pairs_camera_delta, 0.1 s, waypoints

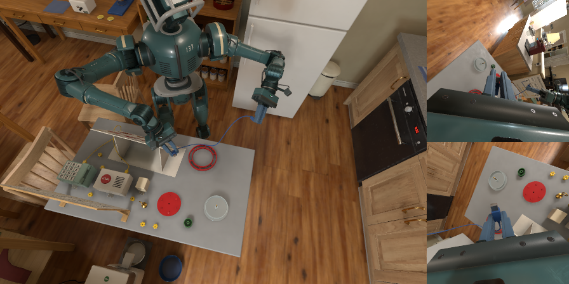R -164 39 867, 39 64 66, -84 54 -2, 15. L 185 -89 869, -31 95 4, -75 -22 -62, 11. Base. Camera 1151, 4 -48 -88

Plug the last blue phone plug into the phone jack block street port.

R: position x=-61 y=+44 z=-4 rotation rx=-3.9 ry=-1.3 rz=+3.7 grip=-15 | L: position x=-40 y=+56 z=-44 rotation rx=-0.2 ry=-1.3 rz=+1.9 grip=-11 | base forward=+0 left=+0 turn_left=+0.0
